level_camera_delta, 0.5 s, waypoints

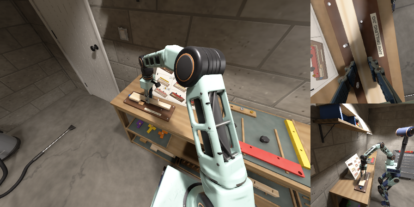R -43 543 524, 1 100 -1, -44 -1 -90, 34. Base. Camera 607, 0 75 66, 100 0 0

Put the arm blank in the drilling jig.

R491506502500501500490 B500500500
